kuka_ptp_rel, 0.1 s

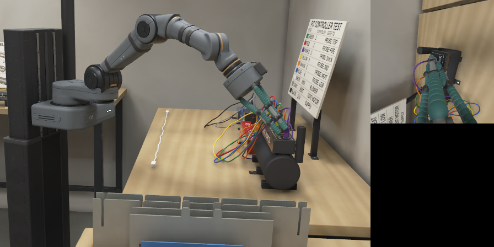R joints 12 4 44 64 11 34 -14, 860 -172 1042, 71 -3 -71, -31 -91 -27, 17. Torso joints 728. Base. Camera 1033 -1457 1347, -33 92 -23, 94 34 3

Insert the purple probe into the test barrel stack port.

PTP_REL {A1 0.05, A2 -0.05, A3 -0.06, A4 0.16, A5 0.22, A6 -0.14, A7 -0.11}
GRIP(27.7)
